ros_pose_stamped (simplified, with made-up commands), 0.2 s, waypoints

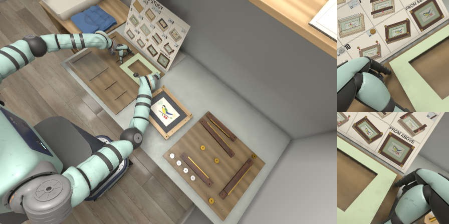R 665 -1 23, 1 31 -95, 100 -1 1, 60, tips 13 -10 103, 12 88 104, 5 36 63. L 666 230 23, 1 -31 -95, -100 -1 0, 60, tips 13 10 103, 13 -88 104, 5 -36 62. Base. Camera 307 -380 871, 31 19 -93, 69 -72 8
right_pose: {position: {x: 0.6655, y: -0.0007, z: 0.0229}, orientation: {x: -0.701, y: -0.696, z: -0.113, w: 0.107}}
right_gripper: {position: 0.0598}
right_thumb: {thumb_x: 0.0126, thumb_y: -0.0102, thumb_z: 0.1030}
right_index: {index_x: 0.0123, index_y: 0.0880, index_z: 0.1041}
right_middle: {middle_x: 0.0053, middle_y: 0.0363, middle_z: 0.0625}
left_pose: {position: {x: 0.6662, y: 0.2301, z: 0.0228}, orientation: {x: 0.700, y: -0.696, z: 0.113, w: 0.109}}
left_gripper: {position: 0.0601}
left_thumb: {thumb_x: 0.0127, thumb_y: 0.0104, thumb_z: 0.1033}
left_index: {index_x: 0.0129, index_y: -0.0885, index_z: 0.1040}
left_middle: {middle_x: 0.0054, middle_y: -0.0363, middle_z: 0.0624}
base: {forward: 0.0000, left: 0.0000, turn_left: 0.000}

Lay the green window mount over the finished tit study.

right_pose: {position: {x: 0.6656, y: 0.0020, z: 0.0202}, orientation: {x: -0.701, y: -0.696, z: -0.113, w: 0.107}}
right_gripper: {position: 0.0599}
right_thumb: {thumb_x: 0.0126, thumb_y: -0.0108, thumb_z: 0.1028}
right_index: {index_x: 0.0123, index_y: 0.0894, index_z: 0.1035}
right_middle: {middle_x: 0.0046, middle_y: 0.0363, middle_z: 0.0621}
left_pose: {position: {x: 0.6661, y: 0.2265, z: 0.0199}, orientation: {x: 0.701, y: -0.696, z: 0.114, w: 0.109}}
left_gripper: {position: 0.0598}
left_thumb: {thumb_x: 0.0127, thumb_y: 0.0102, thumb_z: 0.1027}
left_index: {index_x: 0.0130, index_y: -0.0886, index_z: 0.1037}
left_middle: {middle_x: 0.0054, middle_y: -0.0363, middle_z: 0.0629}
base: {forward: -0.0001, left: 0.0000, turn_left: 0.000}
